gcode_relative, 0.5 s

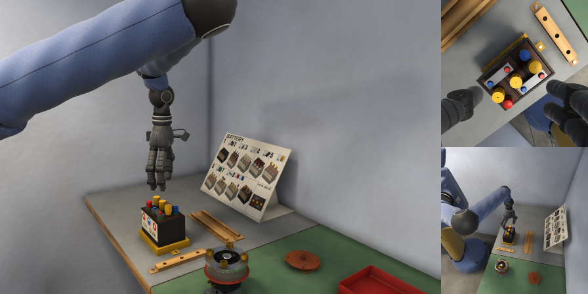R 610 -272 216, -1 0 -100, -86 -50 1, 75, tips 0 -49 177, 15 48 178, -15 48 178. Base. Camera -54 -1042 558, 76 61 -23, 63 -78 1

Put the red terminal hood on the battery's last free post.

G91 G1 X8.4 Y-20.2 Z22.2 A0.0 B0.0 C0.0 S75.1
